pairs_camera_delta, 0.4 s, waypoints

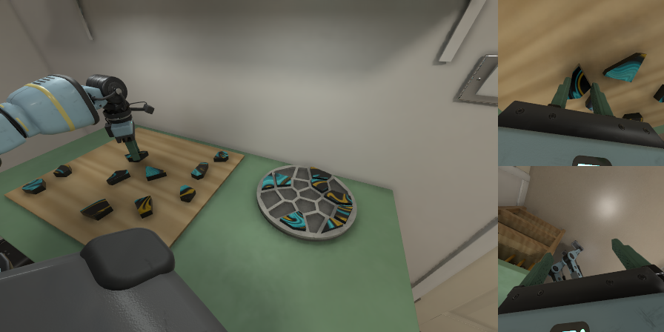R 459 377 -28, -1 79 61, 34 58 -74, 110. L -382 -44 646, 0 79 61, 43 55 -71, 38. Base. Head 40 38. Camera 422, 0 -79 -61

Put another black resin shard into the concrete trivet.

R: position x=+0 y=+0 z=+0 | L: position x=+77 y=-8 z=-26 rotation rx=-0.1 ry=+9.0 rz=+7.4 grip=-10 | base forward=+0 left=+0 turn_left=+0.0
